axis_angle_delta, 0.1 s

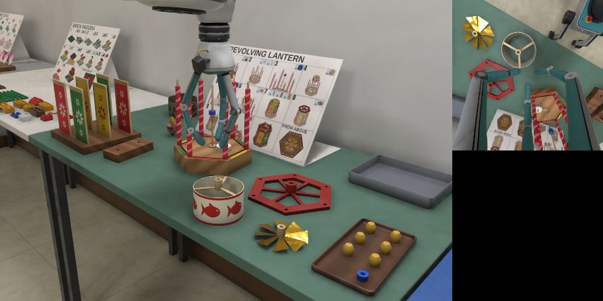R 419 -408 144, 0 0 -100, 26 97 0, 36, tips 0 -25 199, 21 12 199, -21 12 199. Base. Camera -277 -891 448, 78 51 -36, 55 -84 1

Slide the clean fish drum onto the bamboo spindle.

position: -3.2 -3.2 -3.3; rotation: -0.11 0.13 -0.99 0.6; gripper: 3.6; thumb: 0.0 0.1 0.0; index: 0.0 0.0 0.0; middle: 0.0 0.0 0.0
base: 0.0 0.0 0.0
